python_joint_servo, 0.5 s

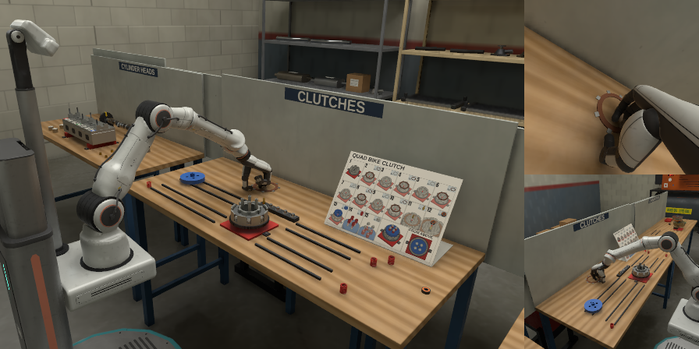R joints -7 34 85 -29 30 24, 797 83 -2, -1 0 -100, 99 -14 -1, 17, tips 24 39 155, 24 93 156, 9 62 105, -14 57 94, -31 55 85. Torso joints 389. Base. Camera -361 -1243 755, 62 69 -36, 75 -66 2
arm.servo_j([-0.131, 0.596, 1.491, -0.501, 0.531, 0.410])
arm.gripper.move(0.017)
arm.move_thumb(0.024, 0.039, 0.155)
arm.move_index(0.024, 0.093, 0.156)
arm.move_middle(0.009, 0.062, 0.105)
arm.move_ring(-0.014, 0.057, 0.094)
arm.move_little(-0.031, 0.055, 0.085)
torso.move(0.389)
base.move(0.000, 0.000, 0.000)

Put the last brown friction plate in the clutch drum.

arm.servo_j([-0.132, 0.596, 1.493, -0.504, 0.531, 0.414])
arm.gripper.move(0.007)
arm.move_thumb(0.024, 0.045, 0.155)
arm.move_index(0.025, 0.085, 0.156)
arm.move_little(-0.030, 0.055, 0.085)
